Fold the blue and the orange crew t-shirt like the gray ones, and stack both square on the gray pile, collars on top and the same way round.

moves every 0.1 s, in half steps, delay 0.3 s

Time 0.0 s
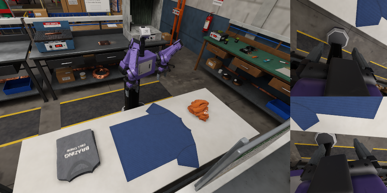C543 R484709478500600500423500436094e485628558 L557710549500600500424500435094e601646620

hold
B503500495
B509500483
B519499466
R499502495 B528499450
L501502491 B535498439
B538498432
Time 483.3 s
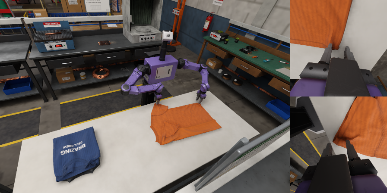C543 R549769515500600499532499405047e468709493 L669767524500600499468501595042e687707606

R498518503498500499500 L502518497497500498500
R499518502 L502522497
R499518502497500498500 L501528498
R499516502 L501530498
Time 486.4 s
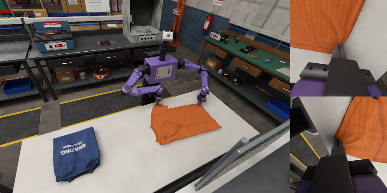C543 R551774513502600497532496405003e469713493 L671775519501600496468504595005e686711603

R509442473e488478500 L504472486
R510442471503498495500 L504474486499500506500
R509444470503498495500 L505474484499500506500
R508444467501500494500 L505474484499500506500
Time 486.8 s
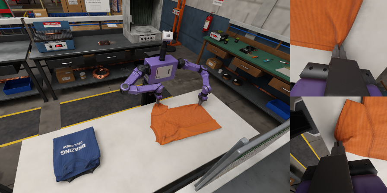C543 R551766510506600498532496405003e466708494 L672770517496600495468504595005e686710603

R508446467501500494500 L505474484499500506500
R509448466501500494500 L505476484499500506500
R510450464503500495500 L506478483499500506500
R511452462503500495500 L507478481500500507500
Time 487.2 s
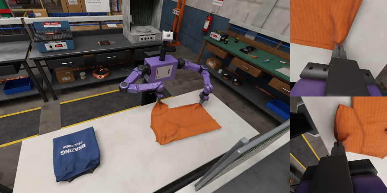C543 R553757505509600499532496405003e465705494 L672766515493600494467503594005e686709602

R512452461505500496500e505488496 L508478479503500507500
R513452459505500496500 L508478479503500507500
R514454457505500496500 L508480479503500507500
R513454456503500495500 L506480478503500507500
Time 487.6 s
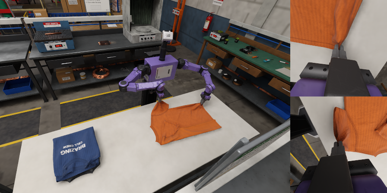C543 R554749500511599501532497405003e464701494 L673763512490599494467503594005e686708600

R514458454503500495500 L506482478503500507500
R514458454503500495500 L507482476503500507500
R513464459503500495500 L508484479503500507500
R511472467 L506488483
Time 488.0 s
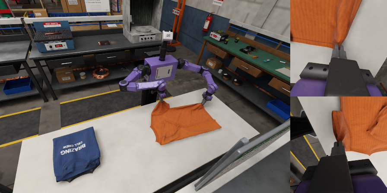C543 R556742493514599503532499405003e465699493 L674760509486599496467500595005e686708596

R506482478502500497500 L505492489
hold
hold
hold
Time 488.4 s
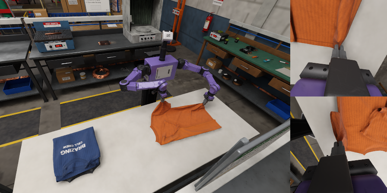C543 R558737487516599505532499405003e467697492 L675757506483599497467497594005e685707591

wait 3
R502500501
R503502499
hold
hold
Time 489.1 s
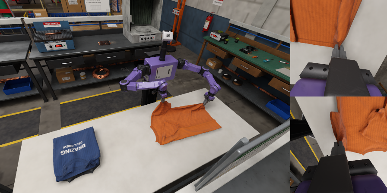C543 R558736486517598505532500405003e467697492 L676757505483599497467497594005e685707591

R500500500
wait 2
L499500502
L498500503 B502500500
L496500507 B503500500
L497500510e500508507 B505500500
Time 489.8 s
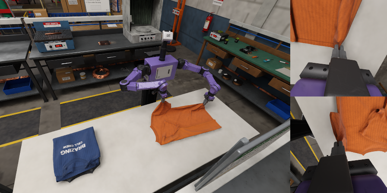C543 R559736486517598505532500405003e467697492 L676757505483599497467497594005e685707591

L494500513 B507500500
L491500518 B509500500
L491500523502500501500 B510500500
L489500526 B511500500
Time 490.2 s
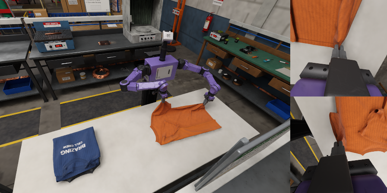C543 R560736484517598505532499405003e468697490 L676757505483599497467497594005e686708590

L487500529 B512500500
L486500531 B513500500
L485500533 B514500500
L484500535 B515500500
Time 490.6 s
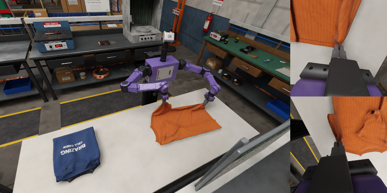C543 R561736481517598505532500405003e469697487 L676757504483598498467497594005e688708590

L482500538 B516500500
L482500541 B517500500
L482500541 B517500500
L481500542 B517500500
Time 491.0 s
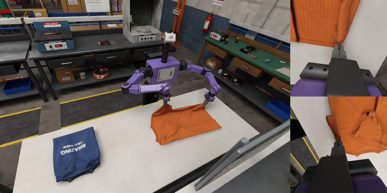C543 R564736474517598505532500405003e473697480 L676757504483598498467497594005e692707589

L481500542 B517500500
L481498542 B518500500
L482498541 B517500500
L482500541 B516500500
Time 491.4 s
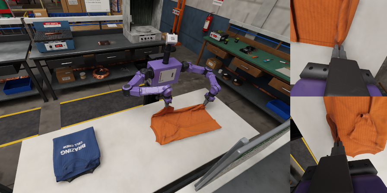C543 R567736469517598505532500405003e475697475 L676757504483598498467497594005e694706589

L482500538 B515500500
L482500538 B515500500
L484500535 B514500500
L485500533 B513500500
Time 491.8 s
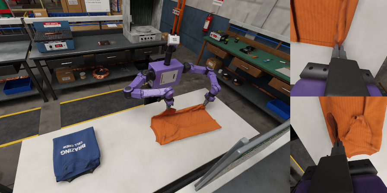C543 R570737462517598505532500405003e478697469 L676757504483598498467497594005e697704588

L487500529 B512500500
L488500528 B510500500
L490500524 B508500500
L492500521 B507500500
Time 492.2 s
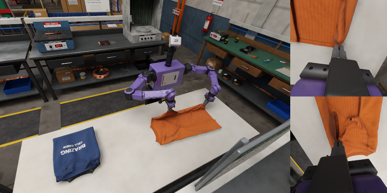C543 R572736456517598505532500405003e481697462 L676757504483598498467496594005e700702588

L492498516 B506500500
L495500511 B504500500
hold
hold
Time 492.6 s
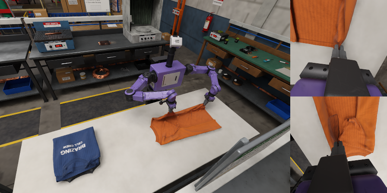C543 R573736454517598505532500405003e482697460 L676757504483598498467496594005e700701588

L498498503
hold
hold
hold
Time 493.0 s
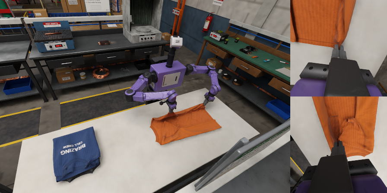C543 R574736453517598505532500405003e482697459 L676757505483598498467496594005e701700588

L500500500
hold
hold
hold
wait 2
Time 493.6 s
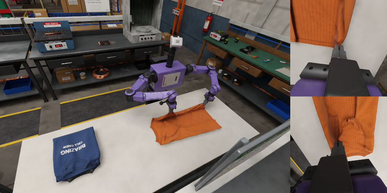C543 R573736453517598505532500405003e482697459 L676757505483598498467496594005e701700588

hold
R500502493502500501500 L501494498502500501500
R503506483506500501500 L504490493505500503500
R504510470510500503500 L506484487509500505500
R506514459511500505500 L509480482510500506500
R506518455514500504500 L510480480512500507500
R507520453514500504500 L511482478514500508500
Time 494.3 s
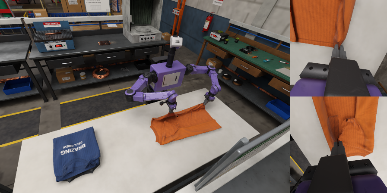C543 R574737452516598507532501405003e482697459 L676756504482598499468495594005e701700588

R507522453516500505500 L510486480513500510500
R509524454515500507500 L509490477515500509500
R508526456515500507500e537514485 L509498477516498508500
R510528457515500507500 L509504477519500507500
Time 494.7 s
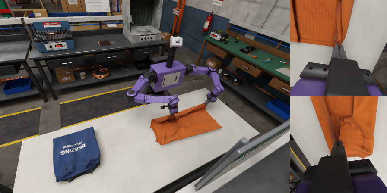C543 R575739445514598514532509406003e486698457 L678754501478597505468488594005e701702582

R509530459515500507500 L509510477519500507500
R511532460513500506500 L507514476519500507500
R511536462513500506500 L508518475519500507500
R511538462515500507500 L507520476519500507500
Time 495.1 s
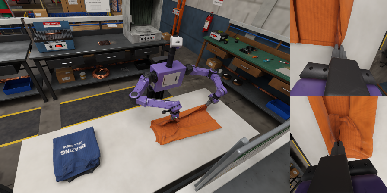C543 R576744438510597523532519407003e493700454 L679753497473595515469476592005e702704573

R510538464515500507500 L508522475519500507500
R510538464515500507500 L506524475520500505500
R510538464515498507500 L506524475520500505500
R510538464513500506500 L507522476522500506500
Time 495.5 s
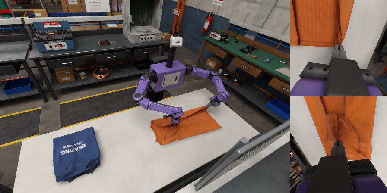C543 R578749433507595530531526409003e497701453 L680756494470592524469467589005e701705566

R510538464513500506500e555522494 L509524477521500508500
R510538464513500506500 L509524477521500508500
R511540467515498507500 L506524478521500508500
R513538468515498507500 L506524478520500505500
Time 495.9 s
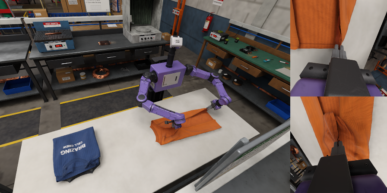C543 R579755427504593537530534411003e505703451 L682760490467588534471456585005e700706557

R509534473512498507500 L506520483518500504500
R508528479509500505500 L504516486514500504500
R504518486505500503500 L502510492
hold
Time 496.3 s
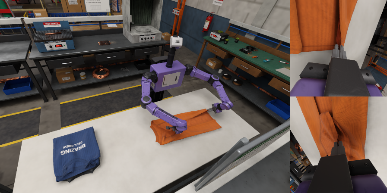C543 R581761422500590544530542414003e515706451 L683763487463582543473446579005e697706547

hold
hold
hold
hold
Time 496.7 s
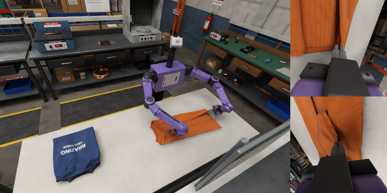C543 R582764419499588547529545416003e522707451 L683765486462579547474442577005e694706542

R501506498502500501500 L502506492504500500500
R502512497502500504500 L504512486507502500500
R503518495504498505500 L507516481509502501500
R503520495 L508518479510502499500
R501520494503498507500 L508520479510502499500
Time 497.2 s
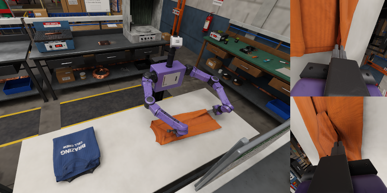C543 R582764419499588547529546416003e522707451 L683765485462579548474441576005e694706541

R501518494 L507518481508502498500
R500514496 L504514486505502499500
R501508498501498503500
hold
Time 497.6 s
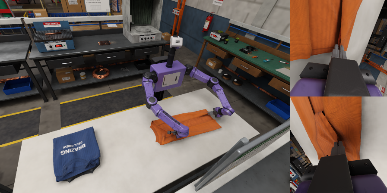C543 R582767418496587549528548417003e527708452 L684768482462576553475437573005e690706534

L501500498
R500498500500500500500
hold
hold
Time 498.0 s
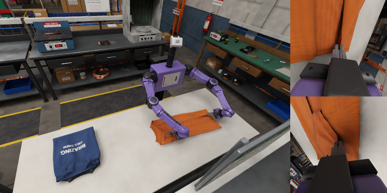C543 R583768418494587549528549417003e530708452 L685770481463575554475436572005e687707530

R500500500500500500511 L500498500500500500510
R500498500500500500519 L500498500500500500518
hold
R500496500500500500508 L500496500500500500508
hold
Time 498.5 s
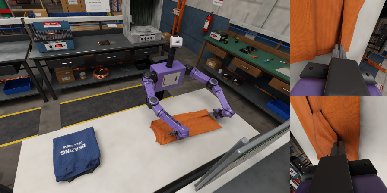C543 R583768418494587549528548417020e530708452 L685770481463575554475436572019e687707530

L499496502
R500498500
R500498500 L500496500
R502492492494500499500 L503492490497502498500
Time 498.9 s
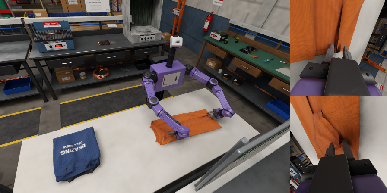C543 R583768418494587549528548417030e530708452 L685769480463575554475436572030e687706530

R503484483487498499500 L505484480491502495500
R504472474478498498500 L507472469483504490500
R503464472471496498507 L506462464475506483507
R501458475465496500500e456478492 L502456462467506477500
